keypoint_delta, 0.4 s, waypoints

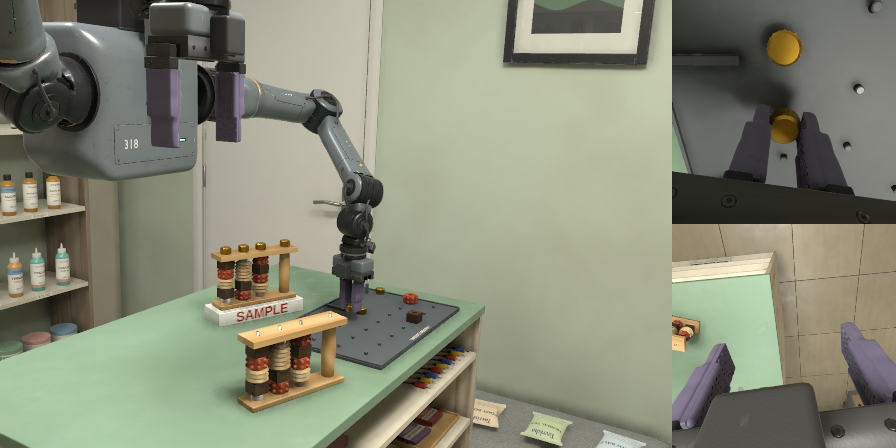R -140 48 674, 0 100 0, -43 0 -90, 94. L 57 517 1524, 0 100 0, 75 0 -66, 25. Base. Camera 563, 1 20 98, 100 -4 0

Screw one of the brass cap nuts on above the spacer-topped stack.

R500500500 L478452431483499521517499483 B500500500
